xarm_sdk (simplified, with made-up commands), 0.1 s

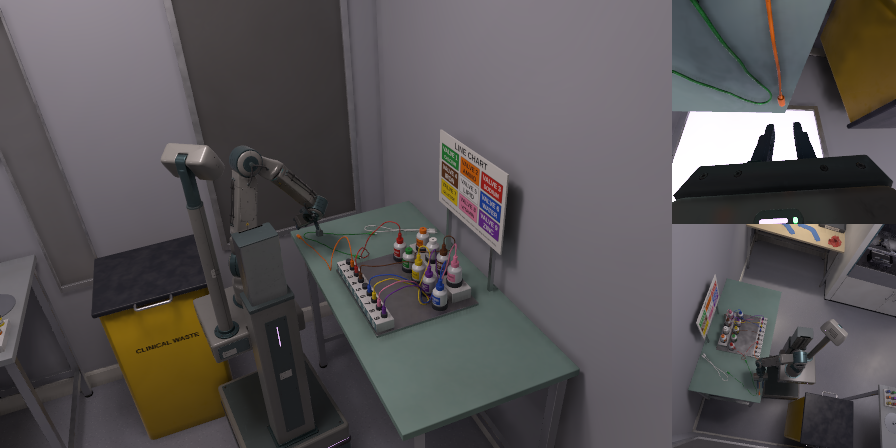R 255 -301 89, 69 9 -72, -13 99 1, 26. Base. Camera -1606 340 1295, 78 -33 -53, -44 -89 -9
arm.set_servo_cartesian([255.0, -300.6, 88.6, 179.3, 43.9, -173.2])
arm.set_gripper_position(198)
base.move(0.0, 0.0, 0.0)

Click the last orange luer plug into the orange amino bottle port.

arm.set_servo_cartesian([254.6, -300.2, 70.0, 179.0, 45.0, -174.6])
